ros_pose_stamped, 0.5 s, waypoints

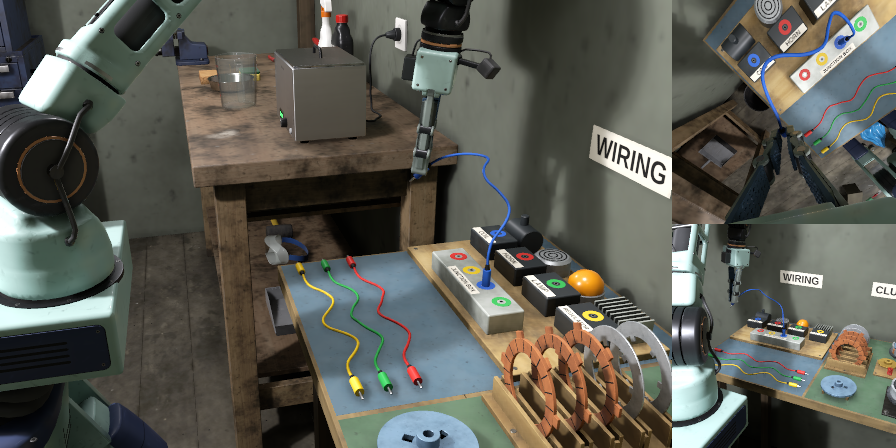R 567 231 177, -11 6 -99, -45 -89 0, 11. Base. Camera 190 -764 516, 21 90 -39, 97 -23 -1
pose: {position: {x: 0.5670, y: 0.2314, z: 0.1768}, orientation: {x: -0.971, y: 0.231, z: 0.059, w: 0.016}}
gripper: {position: 0.0106}
base: {forward: 0.0000, left: 0.0000, turn_left: 0.000}

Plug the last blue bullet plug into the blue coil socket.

pose: {position: {x: 0.6372, y: 0.2144, z: 0.1963}, orientation: {x: -0.977, y: 0.175, z: -0.117, w: -0.019}}
gripper: {position: 0.0000}
